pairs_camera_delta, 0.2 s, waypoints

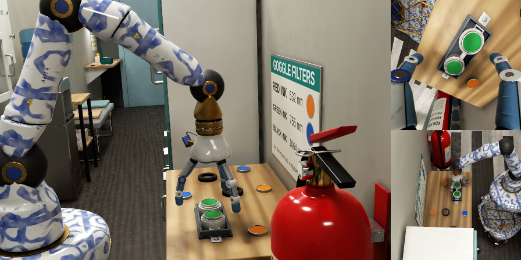R 40 151 983, 6 97 23, 99 -8 9, 139, tips 0 -76 147, 68 39 147, -68 39 147. Camera 461, -5 -97 -24

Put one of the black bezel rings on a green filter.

position x=+9 y=-10 z=+28 rotation rx=-1.3 ry=-21.0 rz=-4.6 grip=-18 thumb thumb_x=+0 thumb_y=+9 thumb_z=-1 index index_x=-9 index_y=-5 index_z=-1 middle middle_x=+10 middle_y=-5 middle_z=-1
